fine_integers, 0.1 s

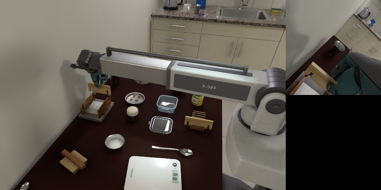R 833 -92 142, -1 5 -100, 12 -99 -5, 4, tips 14 37 122, 23 56 121, 5 55 123, -8 29 64, -17 31 56. Base. Camera 225 696 768, 32 -75 -58, -92 -40 0
83297,-9247,14203,-30867,-1894,182,356,1422,3690,12233,2348,5603,12148,540,5489,12321,-810,2862,6430,-1706,3089,5646,0,0,0

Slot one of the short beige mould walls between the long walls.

83633,-9590,13852,-30868,-1894,177,0,1369,4799,11832,2258,5307,12089,541,4734,11967,-834,2874,6239,-1647,3049,5823,1,2,0
